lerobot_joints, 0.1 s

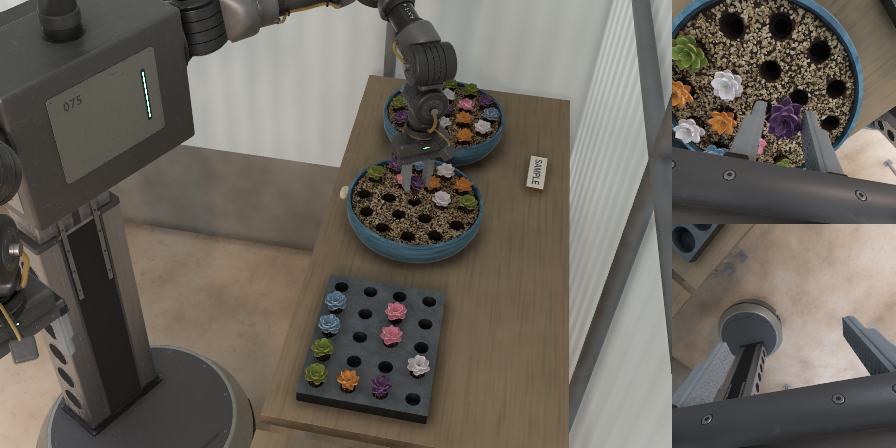R joints -28 142 36 97 -78 43 131, 482 -411 485, 0 0 -100, 0 -100 0, 110. L joints 101 70 -119 105 -71 -1 93, 425 507 158, 0 -1 -100, -50 -87 1, 35. Torso joints 820. Base. Camera 1128 -640 1289, -45 57 -69, 77 64 2
{"right_j1.pos": -28.5, "right_j2.pos": 141.9, "right_j3.pos": 36.1, "right_j4.pos": 97.4, "right_j5.pos": -77.9, "right_j6.pos": 42.6, "right_j7.pos": 131.3, "right_grip.pos": 100, "left_j1.pos": 101.1, "left_j2.pos": 70.0, "left_j3.pos": -119.2, "left_j4.pos": 104.6, "left_j5.pos": -70.6, "left_j6.pos": -0.6, "left_j7.pos": 93.4, "left_grip.pos": 31, "t1.pos": 820.0, "forward.pos": 0.0, "left.pos": 0.0, "turn_left.pos": 0.0}

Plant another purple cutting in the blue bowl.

{"right_j1.pos": -28.6, "right_j2.pos": 141.8, "right_j3.pos": 36.0, "right_j4.pos": 97.3, "right_j5.pos": -77.9, "right_j6.pos": 42.6, "right_j7.pos": 131.2, "right_grip.pos": 100, "left_j1.pos": 101.5, "left_j2.pos": 74.6, "left_j3.pos": -119.5, "left_j4.pos": 103.0, "left_j5.pos": -71.6, "left_j6.pos": -0.9, "left_j7.pos": 85.9, "left_grip.pos": 31, "t1.pos": 820.3, "forward.pos": 0.0, "left.pos": 0.0, "turn_left.pos": 0.0}
